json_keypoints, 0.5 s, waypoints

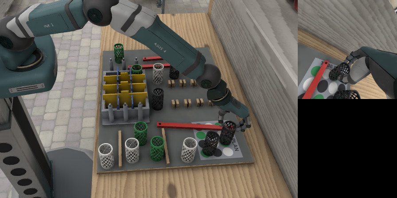R 706 -360 102, -1 0 -100, 87 -50 0, 41, tips 15 17 124, 24 73 125, 6 73 125. Base. Camera 265 -867 843, 19 67 -71, 97 -26 2
{"arm": {"points": [706.8, -359.7, 222.5, 679.8, -344.7, 102.6, 732.4, -375.0, 102.4], "thumb": [15.0, 17.3, 124.3], "index": [23.9, 73.2, 125.4], "middle": [6.0, 72.7, 125.0]}, "base": [0.0, 0.0, 0.000]}

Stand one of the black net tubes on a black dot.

{"arm": {"points": [700.2, -351.6, 311.1, 680.1, -340.6, 191.2, 718.9, -363.1, 191.0], "thumb": [15.0, 25.3, 123.3], "index": [22.9, 68.2, 124.4], "middle": [6.0, 68.7, 124.0]}, "base": [-0.2, 0.0, 0.000]}
